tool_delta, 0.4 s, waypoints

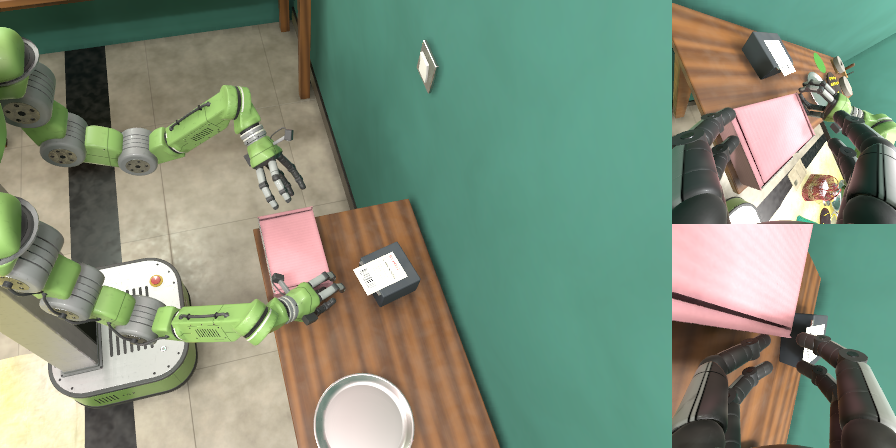R 51 1242 492, 65 56 52, 44 -83 34, 28, tips 18 -22 147, 18 22 147, -18 22 146, -18 -22 146. L -59 1147 705, 53 52 -67, -25 -67 -70, 110, tips 18 63 147, 18 -62 147, -18 -63 147, -18 63 147. Base. Camera 2104, 4 88 48, 100 -5 0

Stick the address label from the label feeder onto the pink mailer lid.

R479532520500499499501t500500499i500500500m500500500r500500500 L525478478515510454501t500500500i500500500m500500500r500499500 B500500500
